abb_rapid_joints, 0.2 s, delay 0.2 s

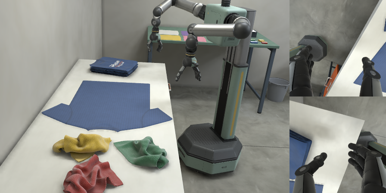R joints 115 60 -124 115 -74 6 -37, 459 -341 953, -1 0 -100, -100 1 1, 56, tips 0 -38 145, 23 36 146, 0 36 146, -23 36 146. L joints 102 63 -106 114 -83 2 -39, 460 343 955, 0 1 -100, 100 1 0, 126, tips 0 76 145, 23 -74 147, 0 -74 147, -23 -74 147. Torso joints 755. Base. Camera 1277 1979 1625, -28 -87 -41, -96 29 5
T_ROB_R: MoveAbsJ [115.3,60.0,-124.3,115.0,-74.2,6.2,-37.4], vmax, fine, tool0;
T_ROB_R: g_MoveTo 56.1;
T_ROB_R: Set_thumb [0.0,-38.1,145.0];
T_ROB_R: Set_index [23.0,35.7,146.4];
T_ROB_R: Set_middle [0.0,35.7,146.4];
T_ROB_R: Set_ring [-23.0,35.7,146.4];
T_ROB_L: MoveAbsJ [101.8,63.2,-105.9,114.1,-83.1,2.3,-39.1], vmax, fine, tool0;
T_ROB_L: g_MoveTo 126.1;
T_ROB_L: Set_thumb [0.0,75.7,144.9];
T_ROB_L: Set_index [23.0,-74.0,146.6];
T_ROB_L: Set_middle [0.0,-74.0,146.6];
T_ROB_L: Set_ring [-23.0,-74.0,146.6];
Set_torso [755.4];
Set_base [0.0,0.0,0.0];

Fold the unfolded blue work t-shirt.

T_ROB_R: MoveAbsJ [115.3,60.0,-124.3,115.1,-74.2,6.2,-37.3], vmax, fine, tool0;
T_ROB_R: g_MoveTo 56.0;
T_ROB_R: Set_thumb [0.0,-38.7,145.1];
T_ROB_R: Set_index [23.0,35.0,146.8];
T_ROB_R: Set_middle [0.0,35.0,146.8];
T_ROB_R: Set_ring [-23.0,35.0,146.8];
T_ROB_L: MoveAbsJ [101.8,63.3,-105.9,114.2,-83.1,2.3,-39.2], vmax, fine, tool0;
T_ROB_L: Set_index [23.0,-74.1,146.5];
T_ROB_L: Set_middle [0.0,-74.1,146.5];
T_ROB_L: Set_ring [-23.0,-74.1,146.5];
Set_base [74.7,105.4,-4.2];
